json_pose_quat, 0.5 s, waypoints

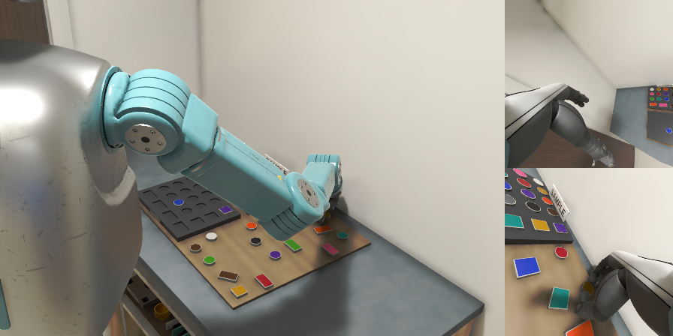R 504 -524 9, 0 0 -100, 94 -33 0, 12, tips 18 27 106, 18 64 108, 6 44 74. L 473 -8 598, 0 0 -100, -100 0 0, 96, tips 15 12 123, 21 -106 124, 4 -106 125. Base. Camera -668 -440 830, 86 7 -51, 10 -99 3
{"right": {"position": [0.504, -0.524, 0.009], "rotation": [0.001, 0.817, 0.577, -0.001], "gripper": 0.012, "thumb": [0.018, 0.027, 0.106], "index": [0.018, 0.064, 0.108], "middle": [0.006, 0.044, 0.074]}, "left": {"position": [0.473, -0.008, 0.598], "rotation": [0.000, 0.707, -0.707, 0.000], "gripper": 0.096, "thumb": [0.015, 0.012, 0.123], "index": [0.021, -0.106, 0.124], "middle": [0.004, -0.106, 0.125]}, "base": [0.000, 0.000, 0.000]}

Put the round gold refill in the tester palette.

{"right": {"position": [0.503, -0.520, 0.015], "gripper": 0.000, "thumb": [0.018, 0.033, 0.104], "index": [0.019, 0.058, 0.105], "middle": [0.006, 0.044, 0.069]}, "left": {"position": [0.472, -0.009, 0.598], "rotation": [0.000, 0.708, -0.707, 0.000]}}
